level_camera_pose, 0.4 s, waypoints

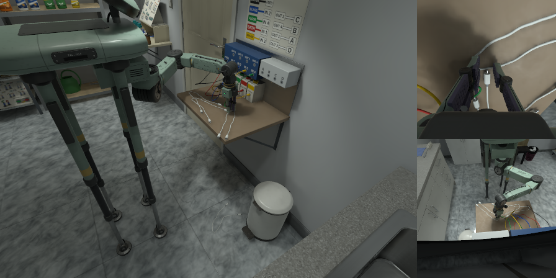R 147 663 1107, 10 99 2, -67 9 -74, 24. Base. Camera 1495, 2 63 78, 100 -2 0
R537666527510599502433509426024 B500500500

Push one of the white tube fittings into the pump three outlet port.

R531667532511599502433509426024
